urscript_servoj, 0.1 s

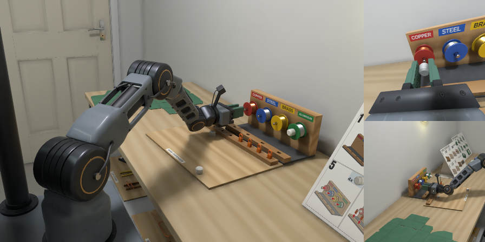R joints -37 61 71 -135 53 -32, 701 343 891, 100 4 1, 4 -100 0, 21. Torso joints 402. Base. Camera -4 -639 1314, 40 84 -37, 90 -43 2
servoj([-0.6381, 1.0608, 1.2457, -2.3523, 0.9245, -0.5525])
rq_move(199)
set_torso([0.402])
set_base([0.000, 0.000, 0.0000])

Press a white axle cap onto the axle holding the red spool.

servoj([-0.6390, 1.0616, 1.2443, -2.3496, 0.9239, -0.5542])
rq_move(255)
